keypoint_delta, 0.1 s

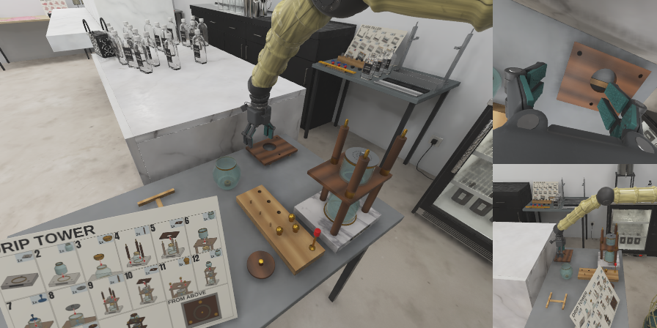R 48 528 801, 1 100 1, 81 -1 59, 96. Camera 1382, 0 64 77, 100 0 0

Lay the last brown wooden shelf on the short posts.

R497517503498500504501500499
